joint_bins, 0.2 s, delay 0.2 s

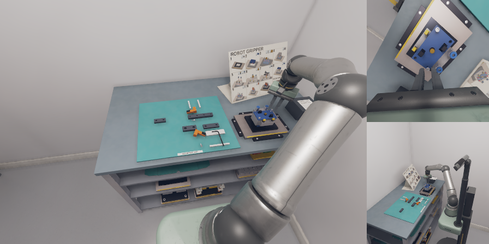R joints 58 45 31 73 -23 68 -159, 515 -404 119, 0 0 -100, 73 68 0, 16. Torso joints 531. Base. Head -9 49. Camera 10 138 660, 65 -10 -75, -15 -99 0

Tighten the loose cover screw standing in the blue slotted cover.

128 129 128 129 128 126 128 36 128 128 128 128 128 128
